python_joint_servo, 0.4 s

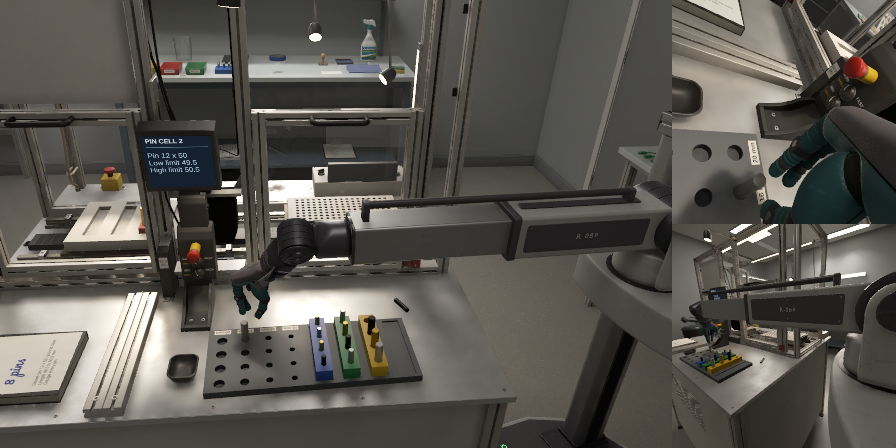R joints 12 90 283 -27 -64 47, 874 -234 995, -1 0 -100, 60 -80 -1, 20, tips 15 30 122, 24 65 123, 7 65 123, -9 31 78, -18 32 70. Torso joints 697. Base. Camera 1042 682 1718, -32 -81 -49, -94 35 2
arm.servo_j([0.204, 1.569, 0.283, -0.463, -1.109, 0.828])
arm.gripper.move(0.020)
arm.move_thumb(0.015, 0.030, 0.122)
arm.move_index(0.024, 0.065, 0.123)
arm.move_middle(0.007, 0.065, 0.123)
arm.move_ring(-0.009, 0.031, 0.078)
arm.move_little(-0.018, 0.032, 0.070)
torso.move(0.697)
base.move(0.000, 0.000, 0.000)

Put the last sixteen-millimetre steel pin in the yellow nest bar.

arm.servo_j([0.207, 1.550, 0.299, -0.469, -1.083, 0.839])
arm.move_thumb(0.014, 0.030, 0.122)
